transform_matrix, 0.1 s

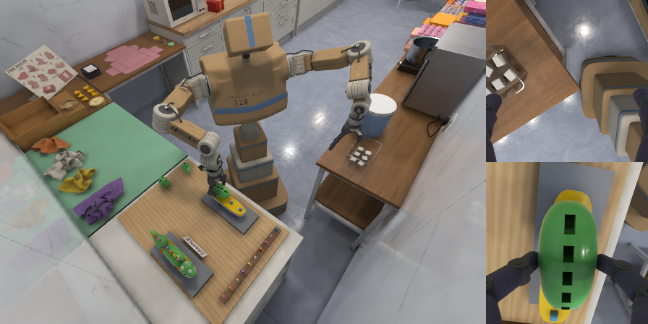R 429 -284 962, 0 0 -100, -64 76 0, 50, tips 0 -33 146, 0 33 146. L 431 359 1042, 0 0 -100, 0 -100 0, 126, tips 0 75 146, 0 -74 147. Base. Camera 1041 -281 1915, -60 13 -79, 28 96 -7
right matrix: -0.764 -0.645 -0.004 0.429 -0.645 0.764 -0.004 -0.284 0.006 0.000 -1.000 0.962; gripper: 0.050; thumb: 0.000 -0.033 0.146; index: 0.000 0.033 0.146
left matrix: 1.000 0.000 -0.001 0.431 0.000 -1.000 0.000 0.359 -0.001 0.000 -1.000 1.042; gripper: 0.126; thumb: 0.000 0.075 0.146; index: 0.000 -0.074 0.147
base: 0.000 0.000 0.000

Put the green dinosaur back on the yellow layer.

right matrix: -0.831 -0.557 0.002 0.460 -0.557 0.831 -0.004 -0.262 0.001 -0.004 -1.000 0.955; gripper: 0.035; thumb: 0.000 -0.005 0.137; index: 0.000 -0.008 0.130
left matrix: 1.000 0.000 -0.002 0.431 0.000 -1.000 -0.002 0.359 -0.002 0.002 -1.000 1.041
